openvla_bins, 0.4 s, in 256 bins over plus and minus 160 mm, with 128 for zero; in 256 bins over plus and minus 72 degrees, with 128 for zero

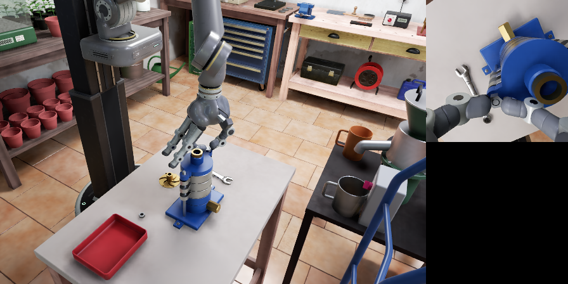R -16 20 889, -5 82 58, -89 23 -40, 11, tips 0 -19 157, 30 118 163, 0 15 159, -30 115 166. Camera 713, 5 -82 -58

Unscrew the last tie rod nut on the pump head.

128 128 128 125 171 158 27 128 124 128 128 127 129 128 132 128 128 126 130
